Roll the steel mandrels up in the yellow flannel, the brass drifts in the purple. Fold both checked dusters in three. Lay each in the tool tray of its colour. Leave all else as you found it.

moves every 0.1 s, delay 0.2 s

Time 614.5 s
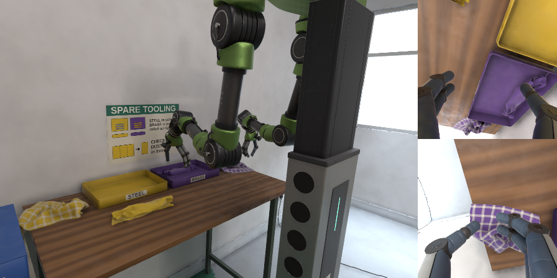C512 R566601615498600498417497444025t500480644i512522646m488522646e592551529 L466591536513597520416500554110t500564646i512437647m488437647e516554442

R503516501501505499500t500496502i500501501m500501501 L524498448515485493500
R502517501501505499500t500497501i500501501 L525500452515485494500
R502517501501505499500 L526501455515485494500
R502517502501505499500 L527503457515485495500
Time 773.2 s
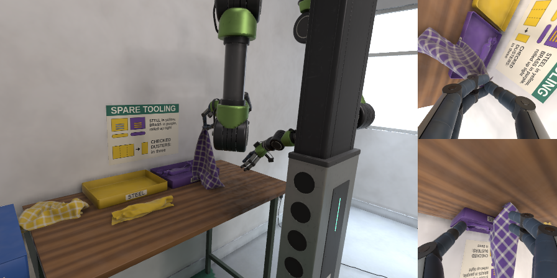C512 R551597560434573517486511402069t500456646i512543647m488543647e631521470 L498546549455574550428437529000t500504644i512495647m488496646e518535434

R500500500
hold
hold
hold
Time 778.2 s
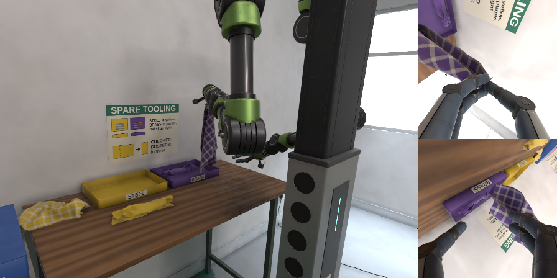C512 R539590560405527517470438427069t500456646i512543647m488543647e623524471 L501519550498535594465412532000t500503643i512495647m488496646e525531409

R492495500488505514500 L500496500497516501500
R492496500488504514500 L500496500496516502500
R491496500488504514500 L499496500496516502500
R491496499488503514500 L500496499496516502500
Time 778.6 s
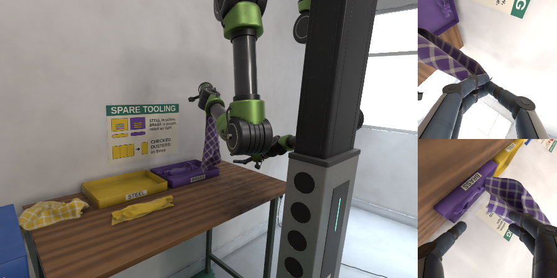C512 R536588560403514519477425438069t500456646i512543647m488543647e622525473 L501517550514537592472413540000t500503643i512494647m488496646e528532413

R492495499488503514500 L500496499497516501500t500480488
R492496499488503514500 L500496499497517501500
R492495499488503515500 L500496500497518501500
R491496499488503515500 L499496500497519501500
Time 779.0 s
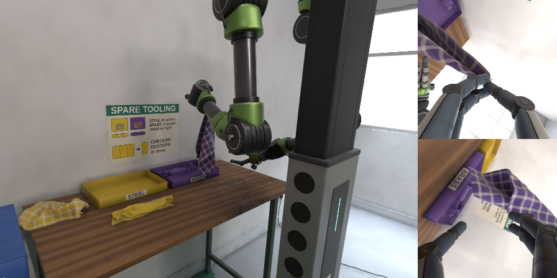C512 R533587560402502522487415449069t500456646i512543647m488543647e621526475 L501516550529541586481414547000t500502643i512494647m488499645e528534421

R492495500489502514500 L499497500497521501500
R492496500489502514500 L499497500497522501500
R492495499489502514500 L499497500497524501500
R491496499489502514500 L499497500498524501500
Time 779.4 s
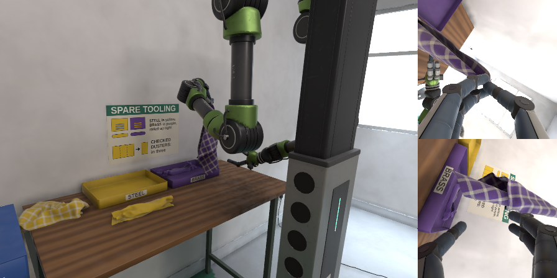C512 R531585560404489525500408461069t500456646i512543647m488543647e621527478 L502515550547544577493415553000t500502643i512494647m488499645e523535431

R492496499489501512500 L499498500498523501500
R494496499491501511500 L500499499499521501500m500515491
R496497499493501508500 L500498499499517501500
R497497499495500506500 L501499499499514500500
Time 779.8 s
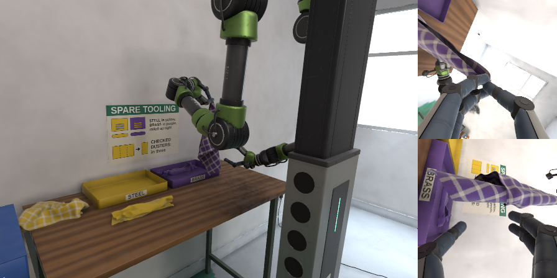C512 R528584560407477529514405472069t500456646i512543647m488543647e621528481 L502515550565546560509417554000t500501642i512494647m488499645e515535443

R498498499497500504500 Lt500482489
hold
L501499499
hold
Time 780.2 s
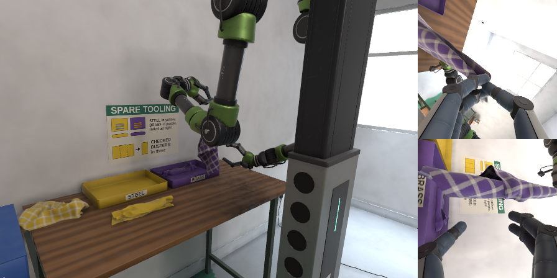C512 R527583560408474530519405476069t500456646i512543647m488543647e621529483 L502515549571546553514417554000t500500642i512495647m488499645e511534448

hold
hold
R501500499
hold
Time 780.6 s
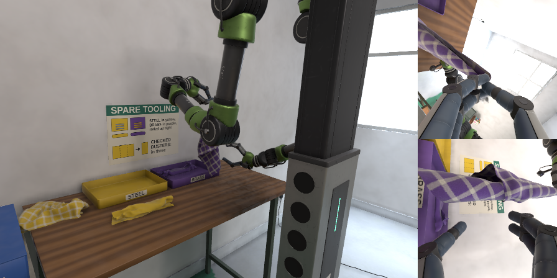C512 R527583560408474530519405476069t500456646i512543647m488543647e621529483 L502515549571547553514417554000t500500642i512495647m488499645e510534448

hold
hold
hold
hold
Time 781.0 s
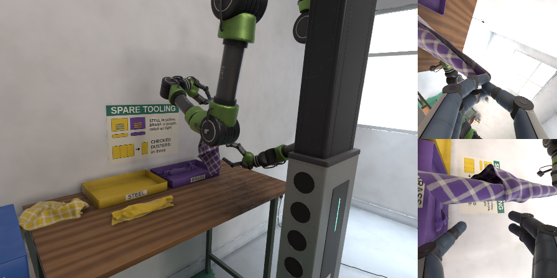C512 R527583560408474530519405476069t500456646i512543647m488543647e621529483 L502515549571547553514417554000t500499642i512495647m488499645e510534448

Lm500515492
hold
hold
hold
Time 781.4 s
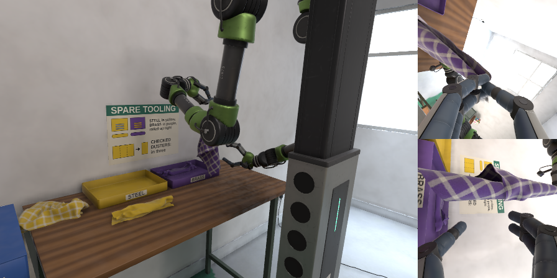C512 R527583560408474530519405476069t500456646i512543647m488543647e621529483 L502515550571546553514417554000t500499642i512495647m488500645e510534448

hold
hold
hold
hold
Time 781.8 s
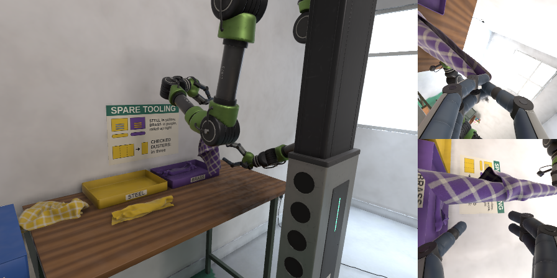C512 R527583560408474530519405476069t500456646i512543647m488543647e621529483 L502515549571546553514417554000t500499642i512494647m488500645e510534448

hold
hold
hold
hold
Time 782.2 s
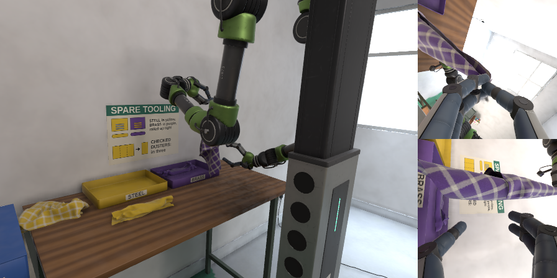C512 R527583560408474530519405476069t500456646i512543647m488543647e621529483 L502515550571546553514417554000t500499642i512494647m488500645e510534448

hold
hold
hold
hold
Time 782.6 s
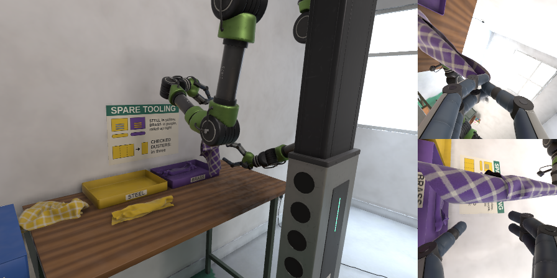C512 R527583560408474530519405476069t500456646i512543647m488543647e621529483 L502515549571546553514417554000t500499641i512494647m488500645e510534448

hold
hold
hold
hold
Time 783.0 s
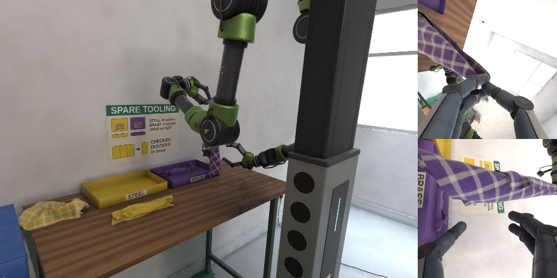C512 R527583560408474530519405476069t500456646i512543647m488543647e621529483 L502515550571546553514417554000t500499641i512494647m488500645e510534448

hold
hold
hold
hold
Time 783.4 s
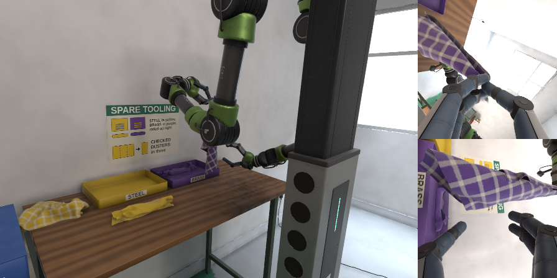C512 R527583560408474530519405476069t500456646i512543647m488543647e621529483 L502515549571546553514417554000t500499641i512494647m488500645e510534448

hold
hold
hold
hold
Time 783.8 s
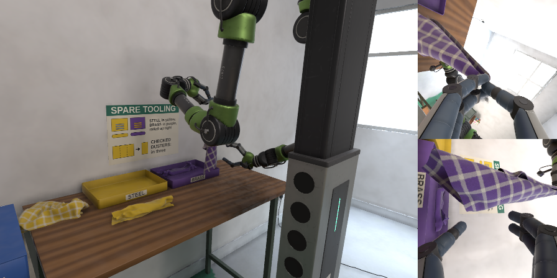C512 R527583560408474530519405476069t500456646i512543647m488543647e621529483 L502515549571546553514417554000t500499641i512494647m488500645e510534448

hold
hold
hold
hold
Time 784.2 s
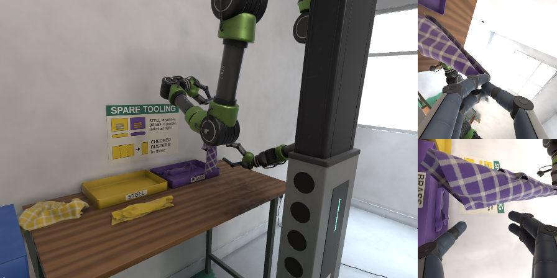C512 R527583560408474530519405476069t500456646i512543647m488543647e621529483 L502515549571546553514417554000t500499641i512494647m488500645e510534448

hold
hold
hold
hold
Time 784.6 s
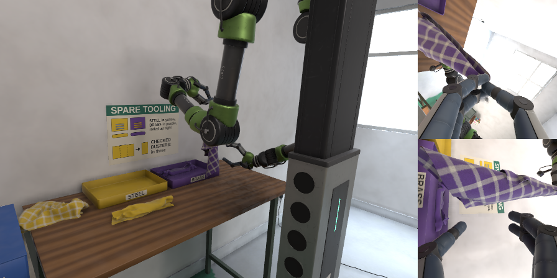C512 R527583560408474530519405476069t500456646i512543647m488543647e621529483 L502515549571546553514417554000t500499641i512494647m488500645e510534448

hold
Rt500501500i500499500m500499500
R501499498500503499500t500505500i500495500m500495500
R502499496500506498500
R504499494499509496500t500505500i500495500m500495500
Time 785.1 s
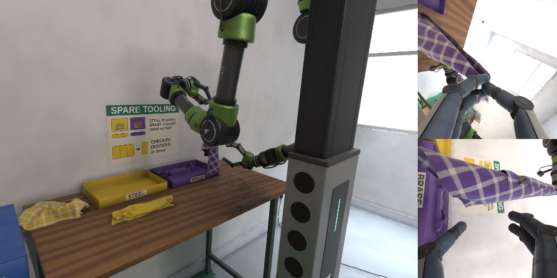C512 R527583560409475532518405475064t500459646i512540647m488541647e621529483 L502515549571546553514417554000t500499641i512494647m488500645e510534448

R506498493498512495500t500505500i500495500m500495500
R506498492498513495500t500503500i500498500m500498500
R506498491497513495500t500510498i500492499m500492499
R506498491497512495500t500503500i500498500m500498500
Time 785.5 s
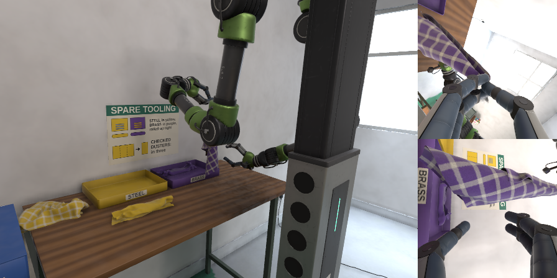C512 R528583559411479541511404475055t500464646i512536647m488536647e630527483 L502515549571546553514417554000t500499641i512494647m488500645e510534448

R506498491497511495500t500508499i500493499m500493499
R505497492498511496500t500496501i500502500m500501500
R505496492498510496500
R504496491498510497500
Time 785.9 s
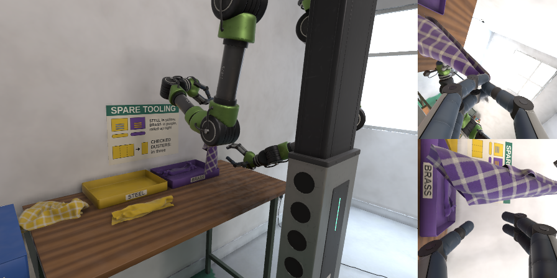C512 R530583556417486554502402478046t500468645i512532646m488532646e640525491 L502515549571546553514417554000t500499641i512494647m488500645e510534448

R504496491498509498500t500498500
R503497490498509499500
R503497491498508500500
R502497490498508501500
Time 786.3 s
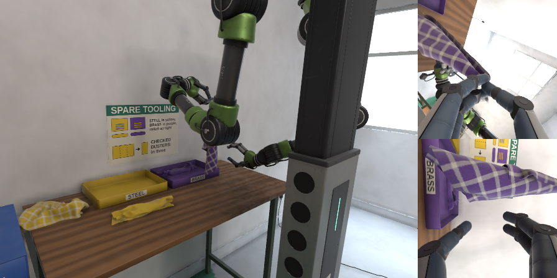C512 R531582554422489561498402480052t500465645i512534646m488533646e645524501 L502515549571546553514417554000t500499641i512494647m488500645e510534448

R503497490498508502500
R502496490498508503500
R502496490498507504500
R501496490498507505500
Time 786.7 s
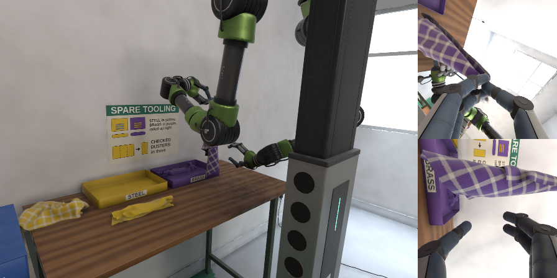C512 R532581552428490568497402483052t500465645i512534646m488533646e646524511 L502515550571546553514417554000t500499641i512494647m488500645e510534448

R501496489498507506500
R501496489497506507500
R501496489497506508500
R499495487499503509500
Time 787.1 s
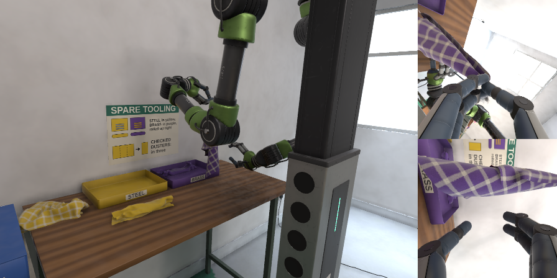C512 R532580548434487574503401486052t500465645i512534646m488533646e643526518 L502515550571547553514417554000t500499641i512494647m488500645e510534448

R497495484503501511500
R494494481508497513500
R492494479513495514500
R490493479515492516500
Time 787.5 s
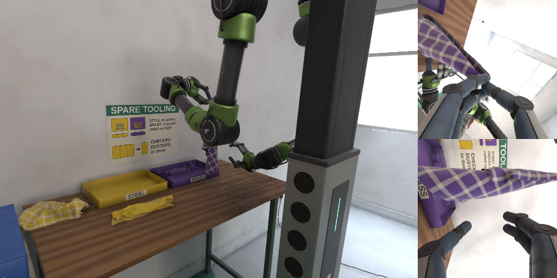C512 R532578544437479575513402483052t500465645i512534646m488533646e638527523 L502515550571547553514417554000t500499641i512494647m488500645e510534448

R489493479516491516500
R488494482514492516500
R488494485512493514500
R485494490511494513500
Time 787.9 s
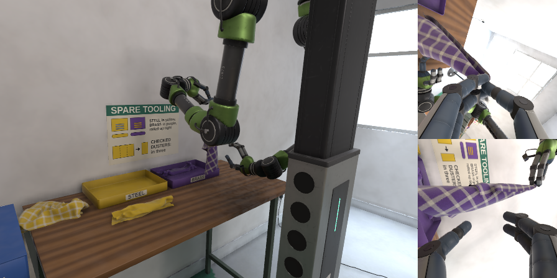C512 R528576538437457564531410469052t500465645i512534646m488533646e631530523 L502515550571547553514417554000t500499641i512494647m488500645e510534448

R484494494510495511500
R483495497508496510500
R484495500507497507500
R487496501505497505500
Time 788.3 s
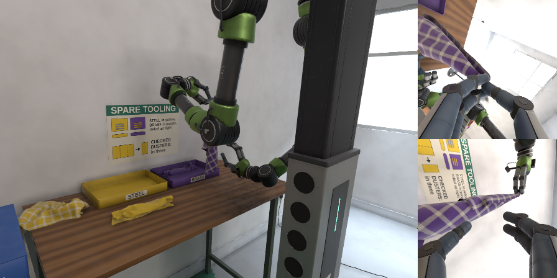C512 R522573536440440554545420461052t500465645i512534646m488533646e624532518 L502515549571546553514417554000t500499641i512494647m488500645e510534448

R491497501504498503500
R495499501
R498499500
hold
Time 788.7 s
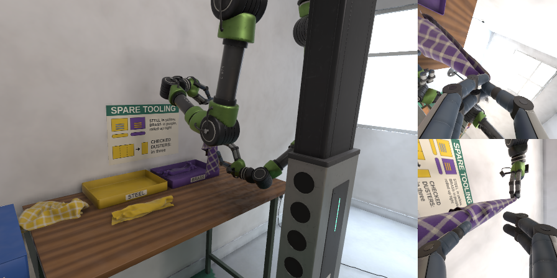C512 R519573536441436550549423459052t500465645i512534646m488533646e620533515 L502515549571546553514417554000t500499641i512494647m488500645e510534448

hold
R499499500
R498500502
R495500504
R493500506
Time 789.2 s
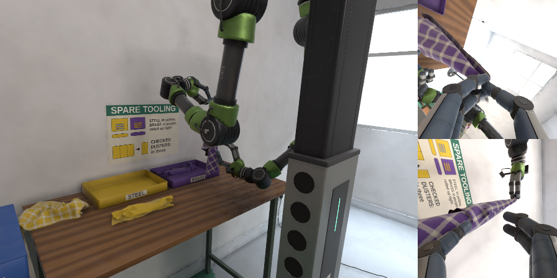C512 R519572537441436550549423459052t500465645i512534646m488533646e619534515 L502515549571546553514417554000t500499641i512494647m488500645e510534448

R492499507
R492499507
R492500507
R491500507
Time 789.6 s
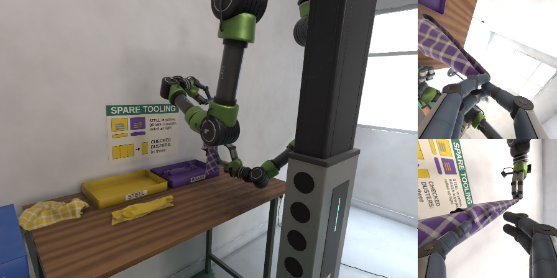C512 R516573539441436550549423459052t500465645i512534646m488533646e618534513 L502515549571546553514417554000t500499641i512494647m488500645e510534448

R491500507
R491499507
R493499507
R494499506
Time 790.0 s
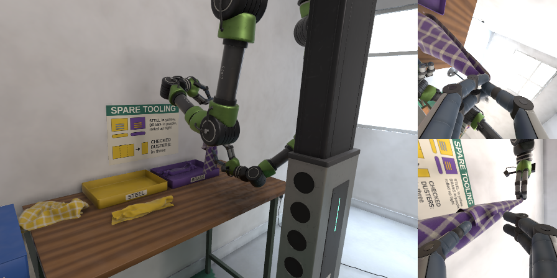C512 R513573542442436550549423459052t500465645i512534646m488533646e616534512 L502515549571546553514417554000t500499641i512494647m488500645e510534448

R495500504
R496500503
hold
hold
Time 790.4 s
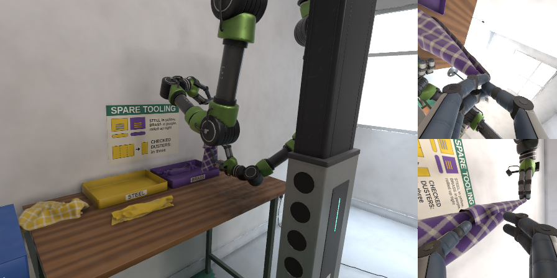C512 R511573543441436550549423459052t500465645i512534646m488533646e614535511 L502515549571546553514417554000t500499641i512494647m488500645e510534448

hold
R501499499
hold
hold
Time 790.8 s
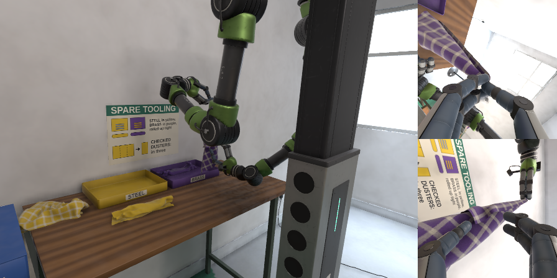C512 R511573544441436550549423459052t500465645i512534646m488533646e614535511 L502515549571546553514417554000t500499641i512494647m488500645e510534448

hold
hold
hold
hold
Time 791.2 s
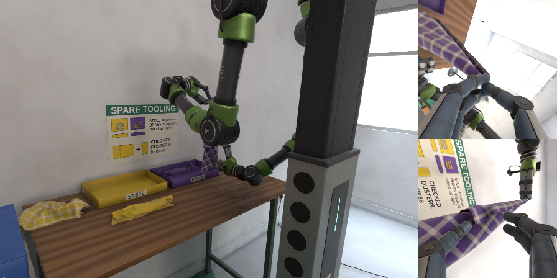C512 R511573543441436550549423459052t500465645i512534646m488533646e614535511 L502515549571546553514417554000t500499641i512494647m488500645e510534448

hold
hold
hold
hold
hold
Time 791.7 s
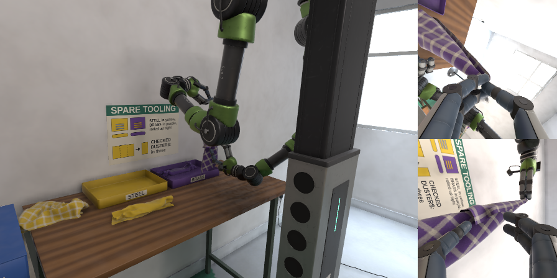C512 R511573543441436550549423459052t500465645i512534646m488533646e614535511 L502515549571546553514417554000t500499641i512494647m488500645e510534448

hold
hold
hold
hold
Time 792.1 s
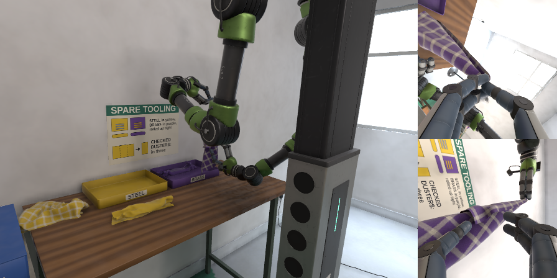C512 R511573543441436550549423459052t500465645i512534646m488533646e614535511 L502515549571546553514417554000t500499641i512494647m488500645e510534448

hold
R499499500
R497499501
R494499503
R492500504
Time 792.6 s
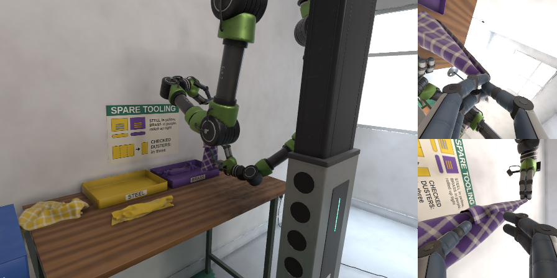C512 R511572544441436550549423459052t500465645i512534646m488533646e614535511 L502515549571546553514417554000t500499641i512494647m488500645e510534448

R490500505
R490500505
R490499505
R490499505
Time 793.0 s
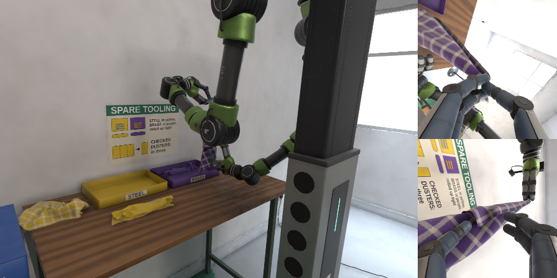C512 R508573545441436550549423459052t500465645i512534646m488533646e611535511 L502515549571546553514417554000t500499641i512494647m488500645e510534448

R491499504
R492500504
R494500503
R495500502
